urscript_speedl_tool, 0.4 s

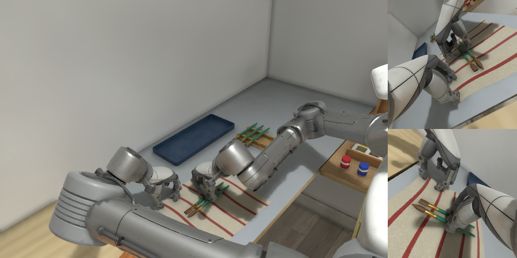R 0 733 758, -1 100 0, -66 0 75, 6, tips 17 35 123, 18 67 124, 7 47 76, -11 43 67. L -116 730 738, 0 100 0, -69 0 -72, 31, tips 15 -27 134, 26 -74 136, 7 -75 136, -11 -43 72. Base. Camera 747, -2 54 84, 100 5 0

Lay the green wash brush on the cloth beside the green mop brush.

speedl(in_tool([-0.004, 0.001, -0.048, 0.00, 0.00, 0.00]), a=5) # right
rq_move(236) # right
set_thumb([0.000, 0.000, 0.000]) # right
set_index([0.000, 0.000, 0.000]) # right
set_middle([-0.002, -0.001, 0.005]) # right
set_ring([0.000, 0.002, 0.005]) # right
speedl(in_tool([0.000, 0.000, 0.000, 0.00, 0.00, 0.00]), a=5) # left
rq_move(177) # left
set_thumb([0.000, 0.000, 0.000]) # left
set_index([0.000, 0.000, 0.000]) # left
set_middle([0.000, 0.000, -0.003]) # left
set_ring([0.000, 0.000, 0.000]) # left
set_base([0.000, 0.000, 0.000])
